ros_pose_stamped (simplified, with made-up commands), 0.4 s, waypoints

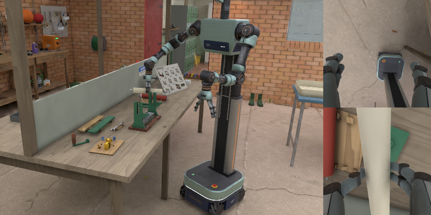R 292 -580 142, -1 -7 -100, 64 76 -6, 41, tips 0 -28 144, 12 30 146, -12 30 146. L 508 242 203, 0 0 -100, 0 -100 0, 126, tips 0 75 145, 12 -74 147, -12 -74 147. Base. Camera 1920 1356 800, -65 -70 -31, -74 67 3
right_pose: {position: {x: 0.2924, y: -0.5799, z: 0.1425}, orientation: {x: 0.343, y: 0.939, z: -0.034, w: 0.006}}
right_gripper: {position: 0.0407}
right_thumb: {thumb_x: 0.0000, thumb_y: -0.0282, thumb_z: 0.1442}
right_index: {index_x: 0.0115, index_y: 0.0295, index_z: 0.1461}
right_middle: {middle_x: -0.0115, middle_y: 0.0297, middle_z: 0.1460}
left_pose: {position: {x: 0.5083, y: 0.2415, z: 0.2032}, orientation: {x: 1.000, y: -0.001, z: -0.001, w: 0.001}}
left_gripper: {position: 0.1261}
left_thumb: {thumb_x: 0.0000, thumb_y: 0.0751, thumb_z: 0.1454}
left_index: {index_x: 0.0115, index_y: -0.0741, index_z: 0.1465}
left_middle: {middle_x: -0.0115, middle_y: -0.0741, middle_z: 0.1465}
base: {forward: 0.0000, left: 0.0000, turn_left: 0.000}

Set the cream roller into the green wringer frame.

right_pose: {position: {x: 0.3963, y: -0.4971, z: 0.2247}, orientation: {x: 0.132, y: 0.989, z: -0.069, w: 0.019}}
right_gripper: {position: 0.0258}
right_thumb: {thumb_x: 0.0000, thumb_y: 0.0133, thumb_z: 0.1224}
right_index: {index_x: 0.0115, index_y: -0.0063, index_z: 0.1321}
right_middle: {middle_x: -0.0115, middle_y: -0.0061, middle_z: 0.1321}
left_pose: {position: {x: 0.5074, y: 0.2422, z: 0.2032}, orientation: {x: 1.000, y: -0.001, z: 0.000, w: 0.001}}
base: {forward: 0.0001, left: -0.0002, turn_left: 0.000}
